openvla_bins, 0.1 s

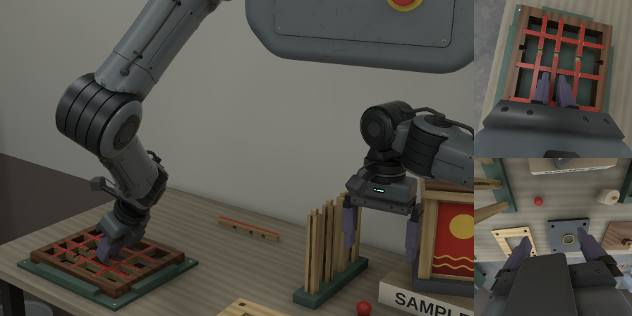R 237 146 1100, 0 95 31, 86 16 -48, 94. L -270 195 1382, -45 68 58, 61 -24 76, 19. Base. Camera 660, 0 -95 -31

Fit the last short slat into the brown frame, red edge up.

128 128 128 128 128 128 255 132 114 126 128 128 128 51 128 128 128
